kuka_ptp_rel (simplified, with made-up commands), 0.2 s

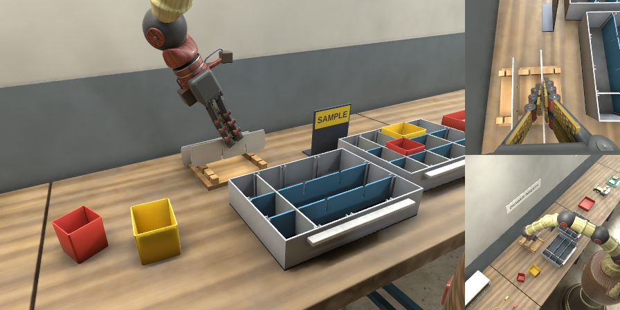R joints -6 55 13 75 -35 50 -50, 708 -55 95, -6 -45 -89, -99 14 0, 2. Torso joints 402. Camera 142 322 369, 75 -50 -43, -57 -82 -5

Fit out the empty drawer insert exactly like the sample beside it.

PTP_REL {A1 0.56, A2 -3.62, A3 -0.15, A4 2.27, A5 2.11, A6 2.50, A7 1.56}
GRIP(0.0)
